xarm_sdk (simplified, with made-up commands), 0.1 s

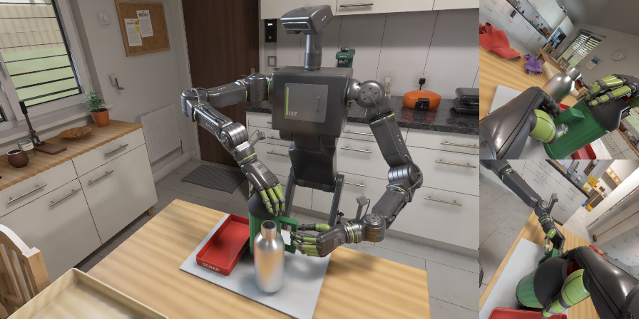R 495 5 204, 0 -1 -100, 25 97 -1, 96, tips 14 -10 124, 21 103 125, 3 103 125, -13 100 122, -28 97 106. L 503 104 131, -5 -99 -13, -100 5 0, 16, tips 14 -30 125, 16 -60 125, 3 -61 125, -13 -61 122, -27 -57 109. Base. Camera 1141 280 703, -78 -43 -45, -46 88 -5
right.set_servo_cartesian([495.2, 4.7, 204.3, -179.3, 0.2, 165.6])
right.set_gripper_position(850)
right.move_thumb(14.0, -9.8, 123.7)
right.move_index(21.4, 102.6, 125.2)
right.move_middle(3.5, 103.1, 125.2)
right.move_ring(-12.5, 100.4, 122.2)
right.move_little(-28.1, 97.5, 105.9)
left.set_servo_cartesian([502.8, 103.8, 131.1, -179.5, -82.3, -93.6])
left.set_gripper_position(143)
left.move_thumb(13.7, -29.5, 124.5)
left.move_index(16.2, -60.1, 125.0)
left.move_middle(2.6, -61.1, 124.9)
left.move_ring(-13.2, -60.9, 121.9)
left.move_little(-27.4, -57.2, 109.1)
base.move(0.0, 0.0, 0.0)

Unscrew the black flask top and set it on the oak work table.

right.set_servo_cartesian([494.8, 3.1, 203.2, -179.3, 0.1, 185.6])
right.set_gripper_position(729)
right.move_thumb(14.9, 29.4, 126.8)
right.move_index(20.1, 80.4, 128.9)
right.move_middle(4.2, 93.2, 125.6)
right.move_ring(-12.1, 98.5, 121.8)
right.move_little(-28.1, 97.5, 106.2)
left.set_servo_cartesian([502.7, 103.7, 129.5, -181.3, -82.2, -91.8])
left.set_gripper_position(13)
left.move_thumb(18.1, -63.5, 109.5)
left.move_index(20.1, -37.5, 115.4)
left.move_middle(3.2, -55.3, 122.5)
left.move_ring(-12.8, -57.7, 120.9)
